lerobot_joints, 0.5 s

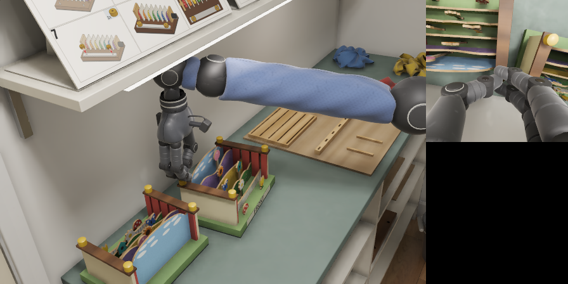R joints 39 11 19 63 -17 -104 -58, 932 -528 962, 0 0 -100, 61 79 0, 0, tips 0 -2 173, 15 4 177, -15 5 176. Torso joints 944. Base. Camera 984 385 1595, -12 -84 -52, -98 19 -7
{"j1.pos": 39.3, "j2.pos": 11.2, "j3.pos": 18.9, "j4.pos": 63.0, "j5.pos": -16.7, "j6.pos": -103.8, "j7.pos": -57.6, "grip.pos": 0, "thumb_x.pos": 0.0, "thumb_y.pos": -2.2, "thumb_z.pos": 172.5, "index_x.pos": 15.2, "index_y.pos": 4.1, "index_z.pos": 176.7, "middle_x.pos": -15.2, "middle_y.pos": 4.7, "middle_z.pos": 176.3, "t1.pos": 943.5, "forward.pos": 0.0, "left.pos": 0.0, "turn_left.pos": 0.0}

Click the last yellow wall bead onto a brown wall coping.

{"j1.pos": 39.4, "j2.pos": 11.2, "j3.pos": 19.0, "j4.pos": 63.1, "j5.pos": -16.7, "j6.pos": -104.1, "j7.pos": -57.6, "grip.pos": 0, "thumb_x.pos": 0.0, "thumb_y.pos": 18.1, "thumb_z.pos": 159.8, "index_x.pos": 15.2, "index_y.pos": -14.7, "index_z.pos": 166.2, "middle_x.pos": -15.2, "middle_y.pos": -13.1, "middle_z.pos": 166.9, "t1.pos": 943.6, "forward.pos": 0.0, "left.pos": 0.0, "turn_left.pos": 0.0}
